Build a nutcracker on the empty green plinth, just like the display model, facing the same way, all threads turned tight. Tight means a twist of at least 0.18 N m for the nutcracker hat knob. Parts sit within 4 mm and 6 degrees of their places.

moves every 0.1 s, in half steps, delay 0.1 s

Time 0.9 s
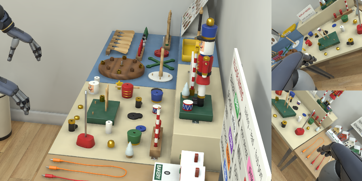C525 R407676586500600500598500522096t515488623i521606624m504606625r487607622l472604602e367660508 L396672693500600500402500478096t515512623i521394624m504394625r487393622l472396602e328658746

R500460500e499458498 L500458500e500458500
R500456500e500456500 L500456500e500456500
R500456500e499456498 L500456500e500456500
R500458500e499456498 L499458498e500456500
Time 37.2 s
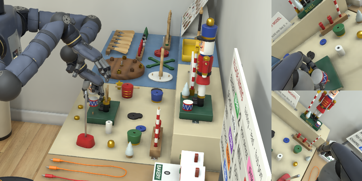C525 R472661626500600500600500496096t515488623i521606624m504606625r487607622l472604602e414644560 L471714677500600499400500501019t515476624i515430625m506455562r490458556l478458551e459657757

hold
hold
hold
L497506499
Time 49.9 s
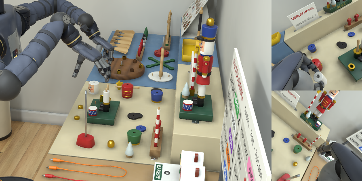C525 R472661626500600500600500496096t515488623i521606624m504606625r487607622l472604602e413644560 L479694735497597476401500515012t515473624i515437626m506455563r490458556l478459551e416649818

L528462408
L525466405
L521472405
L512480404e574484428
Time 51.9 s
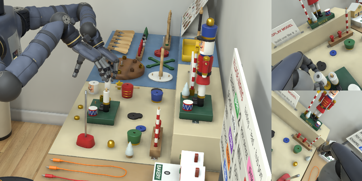C525 R472661626500600500600500496096t515488623i521606624m504606625r487607622l472604602e414645560 L484696695497597476401500515012t515473624i515437626m506455563r490458556l478458551e447652790

L500542500e499518498
L498532501e499510498
L498522501
hold
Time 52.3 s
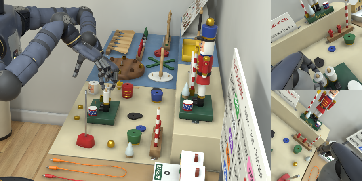C525 R472661626500600500600500496096t515488623i521606624m504606625r487607622l472604602e413644560 L484705695497597476401500515012t515473624i515437626m506455563r490458556l478458551e447655790

hold
L500502500
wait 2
Ri499500500m500493500r500499500
Ri497500500m500467494r500480501l501492504
Ri495500500m501445473r501448487l503463506
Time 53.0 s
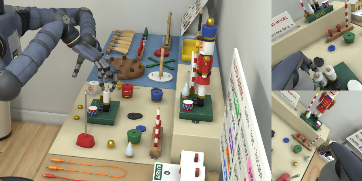C525 R472661626500600500600500496096t515488623i520606624m504594625r487601622l472603603e413644560 L484705694497597476401501515012t515473624i515437626m506455563r490458556l478458551e447655790

Ri495500500m502450457r502438457l507439486
Rm502473461r502459447l506447460
Rm501492479r502486461l505474456
Rm500498493r501499488l501496474
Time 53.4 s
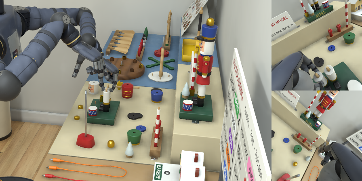C525 R472661626500600500600500496072t515488623i515605624m506544580r490540571l479538571e413644560 L484705694497597476401501515012t515473624i515437626m506455563r490458556l478458551e447655790

Rm500499494r500500498
R502502499t500502501i500494502r500500497l500501495 Lt501490497i501510497r500499500
R513516486504492500500t500510502i500484502 Lt501496499i501504499
R532532467511482500500t500512501i500484501l500500497 L500502500500498500500t500501500i500499500r500501500
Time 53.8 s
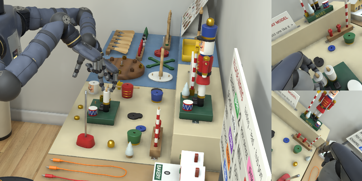C525 R473662625500600501600500498066t515490624i515598626m506543574r490540567l479539561e412646559 L484705695497597476401501515012t515473624i515436626m506455563r490457556l478458551e447655790

R543548452513474501500t500513501i500489500 Lt500502500i500498500r500501500
R548558443515472500500i500491499 Lt500503500i500497500
R551562442515472500500i500488500 Lt500504500i500496500
R553566445516470502500t500503498 L501498502t500507500i500491500m500501504r500501502l501502503
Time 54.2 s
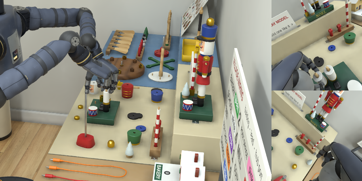C525 R483674614497599511598501519044t515504625i515582625m506543574r490540566l479539560e402652555 L484706694497597476401500514017t515476624i515433626m506455563r490458556l478458551e447655790

R553570456516470502500t500507499i500495500 L501492508t500505500m500502507r500501506l500501503
R552572465514472503500t500510500i500498500 L504486514500502500500m500502507r500501505l501502505
R550576479515470505500t500511500 L512476528m500500506l500501503
R550578490515470505500t500504500i500493499 L522466547m500499505r500499504
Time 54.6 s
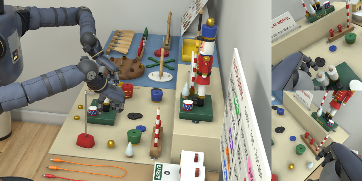C525 R495690606490597522591500541032t515513625i515576625m506543574r490540566l479539560e405658557 L485703698497597476401501515025t515481624i515425626m506457570r490459561l478460555e445653793

R550578501513470505500t500499500i500499500 L539468562l500500502
R548578510512470508500t500502500i500498500e569536545 L553476569r500500502
R547578513512470508500t500513498i501490498m500500498r500501498l500500498e575534555 L563488571r500500502
R547578513512470508500t500501500i500501500m500500501r500501500l501500500e581534568 L569496571r500501501l501500502
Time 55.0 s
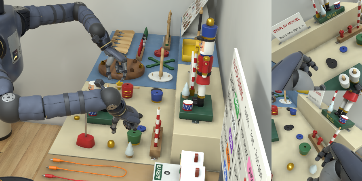C525 R505708608478593528579500561024t515518624i516571625m506543573r490540566l479539559e420667567 L496697712497597476401500515026t515481624i515425626m506457574r490459564l478460557e439650801

R540570512510474509500t499500500l500500501 L573502565r500501501
R532558508508478508500t500496501i499507501r500500501l500500501 L576504561r500501501
R518534506504486505500 L578506556500500500500l500501501e505496496
L579508554
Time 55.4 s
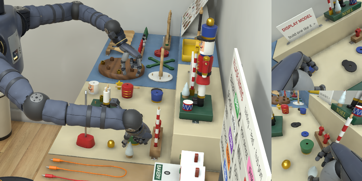C525 R511720611467590530568500573027t515518625i515575625m506543575r490541566l479539560e435671582 L513698726496597476401500515026t515481624i515425626m506456574r490460566l479461559e437650803

L578506547
R498498496499500498500 L577508544
L565508536
L548506527
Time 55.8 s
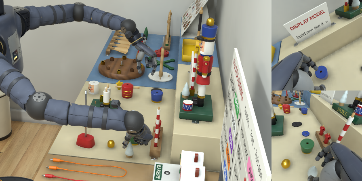C525 R511720610468590530568500574027t515518625i515575625m506543575r490540566l479539560e435671582 L530700736496597476401500515026t515481624i515425626m506456574r490460566l478461560e441652798

R500500500 L526504515
hold
hold
hold
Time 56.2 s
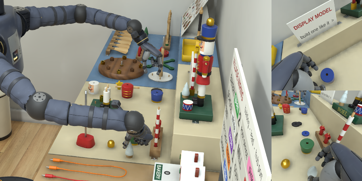C525 R511720610468590530568500574027t515518625i515575625m506543575r490540566l479539560e435671582 L533700738496597476401500515026t515481624i515425626m506456574r490460566l478461560e443653796

R501522502
R501546502t500507500i500496500
R500550500
R500540500t500507500i500495500
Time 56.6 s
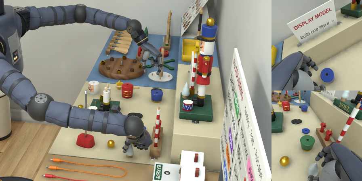C525 R511727610468590530568500574021t515523625i515573625m506543575r490540566l479539560e436674584 L533700738497597476401500515026t515481624i515425626m506456574r490460566l478461560e443653796

R500524500t500506500i500495500
Rt500505500
Rt500501500i500498500
Rt500504498i500496499m500500499
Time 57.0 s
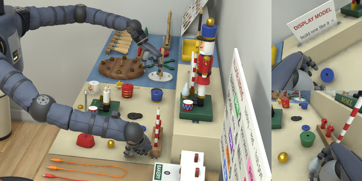C525 R511730610468590530568500574016t515526625i515570626m506543575r490540566l479539560e436675586 L533700738497597476401500515026t515481624i515425626m506456574r490460566l478461560e443653796

Rt500508497i501491498m500500497r500500497l501500497
Rt500509498
Rm500500497r500500497
Rm500500497r500500497l501500497
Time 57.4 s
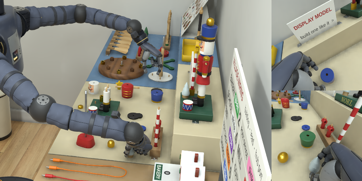C525 R511731610468590530568500574014t515527624i515569625m506543572r490540563l479539557e436675585 L533700738497597476401500515026t515481624i515425626m506456574r490460566l478461560e443653796

Rt501508498m500500497
Rm500500497r500500497
R498496501m500500497r500500497l500500498
R497478503
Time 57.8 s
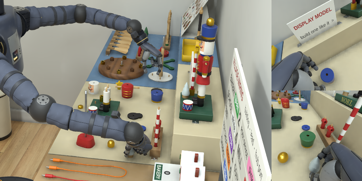C525 R511730610468590530568500574014t515527624i515569625m506543568r491540560l479539554e436675585 L533700738497597476401500515026t515481624i515425626m506456574r490460566l478461560e443653796

R495462513m500500497r499501497l500501498
R481454538500498500500e480486467
R466456564501496502500
R457464583501496502500m500501498r500501499l500501499
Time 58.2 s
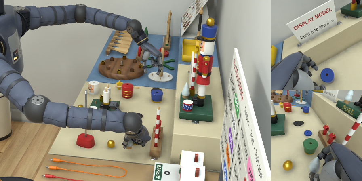C525 R507721618467590529567500575014t515527624i515569625m506543565r490541557l479540552e431673579 L533700738497597476401500515026t515481624i515425626m506456574r490460566l478461560e443652796

R458474591500496500500
R468488598500494500500
R482504601500492500500m500501499r500501499l500501499e514508518
R500526598503492501500e530516540 L501500502
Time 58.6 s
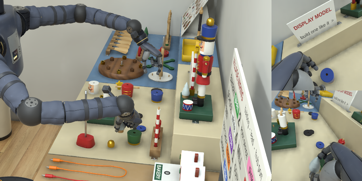C525 R500719639466590527563501578015t515527624i515569625m506545563r490542556l478541551e430675578 L533700738497597476401500515026t515481624i515425626m506456574r490460566l478461560e443652796

R513540588502490499500e538520554
R514544570500490500500
R513534547500490500500
R506520524
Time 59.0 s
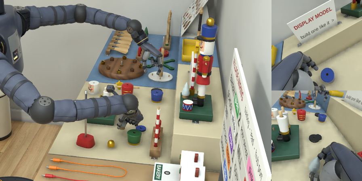C525 R503727655463590525557501582015t515527624i515569625m506545563r490542556l478542551e437679589 L533701738497597476401500515026t515481624i515425626m506456574r490460566l478461560e442652796

hold
hold
hold
R500504496
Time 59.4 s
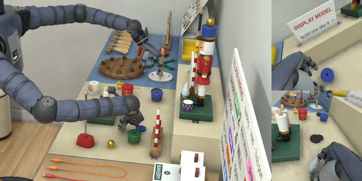C525 R503728656463590525557500582015t515527624i515569625m506545563r490542556l478542551e437679590 L533700738497597476401500515026t515481624i515425626m506456574r490460566l478461560e443652796

R499508492501500497500
R499512492
R498512496
R500508500
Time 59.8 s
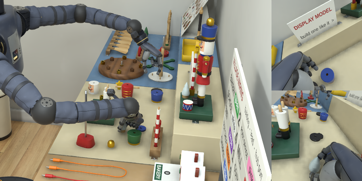C525 R503730654464590525557499582015t515527624i515569625m506545563r490542556l478542551e436680590 L533700738497597476401500515026t515481624i515425626m506456574r490460566l478461560e442652796

hold
L500500500
R498500501
Rt501506499i501494499r500501500 L498500494t500501500
Rt500502500i500498500r500501500 L489504474496496502500
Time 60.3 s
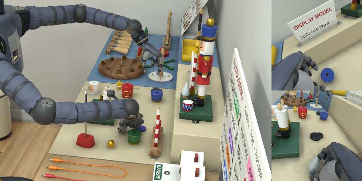C525 R503731655464590525557499582015t515527624i515569625m506545563r490542556l478542551e437681590 L533700738497597476401500515026t515481624i515425626m506456574r490460566l478461560e443652796

R500500500500498500500t500499500i500501500r500499500 L477508451494492502500
Rt500498500i500502500r500499500 L466514430494492500500
R502498499500500500500t500497500i500503500 L461518417494492500500e513502484
R504486494500512500500t500496500i500504500 L458522411494492500500e517502478
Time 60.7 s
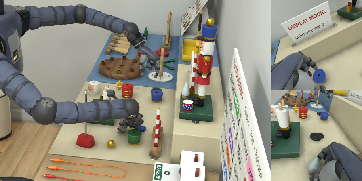C525 R503731655464590525556499583018t515525624i515571625m506545563r490542556l478542551e437680590 L527703725497596472400500510026t515482624i515425626m506456574r490460566l478461560e444653794

R508468488500524500500t500493500i500504500m500499505r500500503l500498504 L460522410494492500500
R506442474500526500500m500498507r500499503l500499503 L458522411494492500500
R499424461500526500500m500499508r500499507l501498506 L459520409494492500500
R475428445500526500500m500500506l501499503e453462429 L460522410494490500500
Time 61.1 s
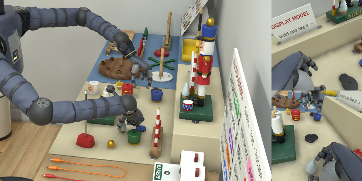C525 R504721651469590530569499573026t515519624i515576625m506543568r490541559l478540554e432676581 L519708705499595468400500504026t515482624i515425626m506456574r490460566l478461560e449657787

R449440435500526500500m500500504l500500502e429460415 L462522410494490500500
R432454427501530502500m500500503r500500502l500500502 L465520406493492499500
R426462423501534502500r500500502l500499502 L467518405493492499500e524524438
R431462423501534502500l501499503 L469518407494492500500e523524430
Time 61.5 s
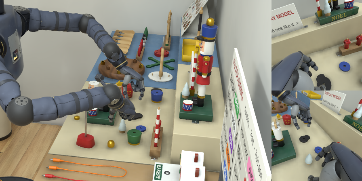C525 R493709636476590536583500555027t515518624i515576625m506543574r490541564l478540557e413668562 L511712685501593463400500497026t515482624i515425626m506456574r490460566l478461560e454662775

R439460426500530500500r500500502 L472520408494492500500e519524427
R452466438500524500500 L475520409493492499500e516524424
R468474455501518502500 L476520417493492499500e510528426
R485486476501510502500 L482522436496494500500e505522444
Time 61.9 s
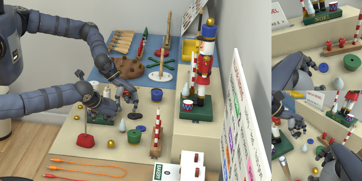C525 R481701621485590540593499536027t515518624i515576625m506543574r490541566l479539560e395659553 L505717664504591458400500490026t515482624i515425626m506456574r490460566l478461560e457668758

L489520459496494500500
R501500502 L496512480
hold
hold
